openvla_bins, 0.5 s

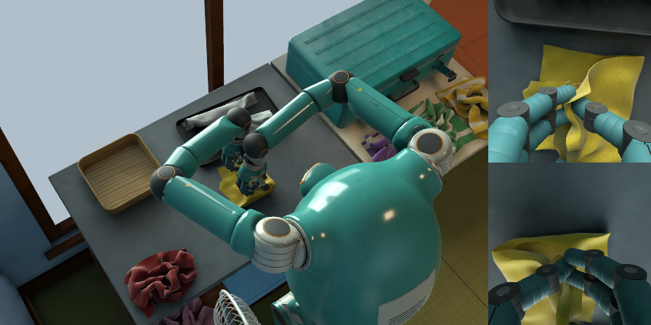R 20 79 1851, -5 53 84, -86 41 -32, 0, tips 0 -6 144, 12 3 145, -12 3 146. L -27 6 1893, -5 54 84, 86 -41 31, 0, tips 0 10 144, 12 -2 146, -12 -2 145. Base. Camera 2466, 2 -52 -85

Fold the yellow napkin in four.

118 142 139 128 128 128 0 128 128 128 128 128 128 128 128 128 117 142 139 128 128 128 0 128 128 128 128 128 128 128 128 128 128 128 128
